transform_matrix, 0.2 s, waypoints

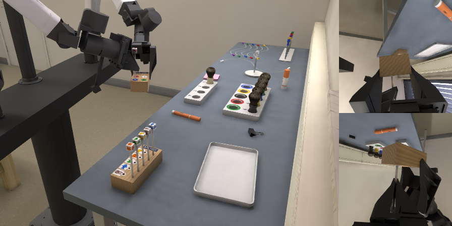R 419 -28 956, 61 71 -36, -75 66 1, 4. L 414 38 906, 21 -74 -64, 96 27 -1, 60. Camera 754 -863 1246, -22 86 -46, 97 25 0
right matrix: -0.242 -0.754 0.610 0.419 -0.265 0.656 0.707 -0.028 -0.933 0.010 -0.359 0.956; gripper: 0.004
left matrix: -0.179 0.962 0.207 0.414 0.611 0.274 -0.743 0.038 -0.771 -0.007 -0.636 0.906; gripper: 0.060

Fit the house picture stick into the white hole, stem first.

right matrix: -0.219 -0.757 0.615 0.421 -0.251 0.653 0.714 -0.026 -0.943 0.002 -0.333 0.977; gripper: 0.001
left matrix: -0.182 0.959 0.216 0.415 0.616 0.282 -0.736 0.039 -0.767 -0.001 -0.642 0.906; gripper: 0.050
